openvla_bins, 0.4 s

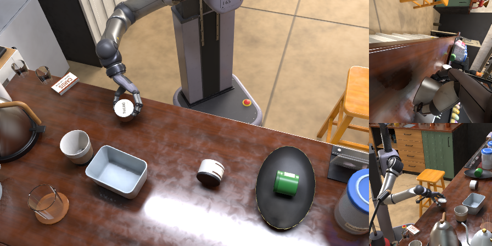R -192 -42 1234, -23 96 18, 96 26 -13, 57, tips 12 4 104, 18 73 106, 4 74 105, -10 73 102. Camera 1024, -7 -56 -82

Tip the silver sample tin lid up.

128 129 131 97 142 138 132 128 128 128 128 128 128 128 128 128 128 128 128
